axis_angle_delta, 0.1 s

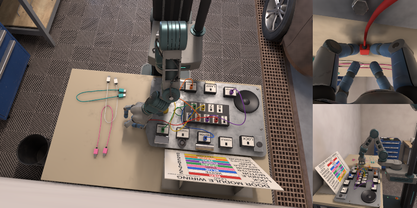R 509 -150 28, 11 -54 -84, 80 -45 40, 37, tips 0 -27 158, 28 0 158, 0 28 157, -28 0 157. Base. Camera 830 6 1074, -38 -3 -93, -11 99 1

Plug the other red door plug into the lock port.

position: -0.1 0.2 -0.3; rotation: 0.59 -0.23 0.77 0.1; gripper: 1.6; thumb: 0.0 1.1 0.0; index: -1.2 0.0 0.0; middle: 0.0 -1.1 0.0; ring: 1.2 0.0 0.0
base: 0.0 0.0 0.0
